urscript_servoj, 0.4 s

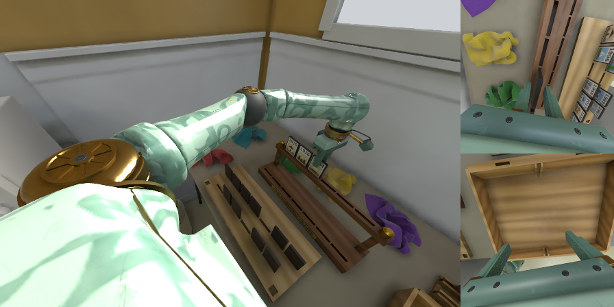R joints 101 80 -107 127 -126 96 18, 352 -355 981, 1 0 -100, 1 -100 0, 110. L joints 92 21 -93 54 122 -102 145, 612 189 987, 0 0 -100, -98 19 0, 26. Torso joints 364. Base. Camera 107 66 1406, 45 58 -68, 79 -61 0
servoj([1.7690, 1.3979, -1.8731, 2.2213, -2.1942, 1.6696, 0.3205]) # right
rq_move(1) # right
servoj([1.6112, 0.3615, -1.6289, 0.9502, 2.1264, -1.7753, 2.5223]) # left
rq_move(195) # left
set_torso([0.364])
set_base([0.000, 0.000, 0.0000])

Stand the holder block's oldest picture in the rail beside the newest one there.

servoj([1.7687, 1.3972, -1.8732, 2.2216, -2.1946, 1.6697, 0.3215]) # right
servoj([1.6761, 0.4466, -1.6288, 1.0836, 2.1874, -1.8427, 2.6038]) # left
set_base([0.000, 0.000, 0.0002])
